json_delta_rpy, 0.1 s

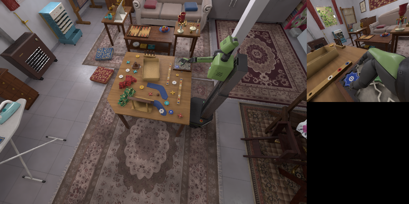R 480 -368 83, 63 39 -67, 56 -83 3, 43, tips 15 7 124, 15 86 125, 7 42 70, -10 42 61. Base. Camera 383 1119 1482, 17 -46 -87, -95 -31 -3

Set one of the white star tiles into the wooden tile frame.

{"arm": {"position": {"x": -8.8, "y": -4.8, "z": 5.6}, "rotation": {"roll": 0.9, "pitch": 0.0, "yaw": 2.0}, "grip": 0.45}}
